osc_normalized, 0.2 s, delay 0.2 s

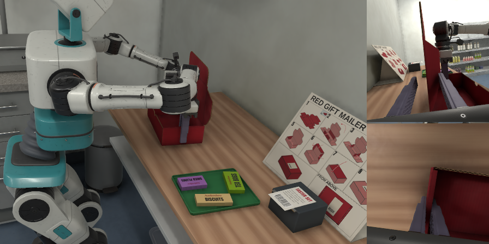R 457 -110 26, 1 0 -100, 1 100 0, 9. L 534 93 134, -2 -100 1, -100 2 3, 51. Base. Camera 14 -1312 748, 31 84 -45, 95 -29 10

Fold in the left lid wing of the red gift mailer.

[0.000, 0.000, 0.000, 0.000, 0.000, 0.000, 1.00, 0.002, -0.001, 0.001, 0.004, -0.004, -0.006, 1.00, 0.000, 0.000, 0.000]
